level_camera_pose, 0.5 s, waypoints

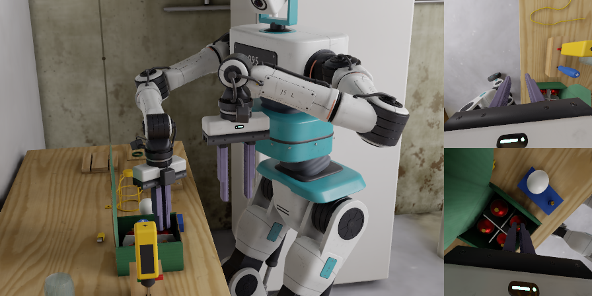R -158 675 1342, 0 100 0, 78 0 63, 10. L 24 496 1127, 0 100 0, -96 0 -28, 40. Base. Camera 744, 0 33 94, 100 1 0
R460669585500600500578500563010 L506624532500600500404500472040 B500500500

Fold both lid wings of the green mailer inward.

R460669586500600500578500563025
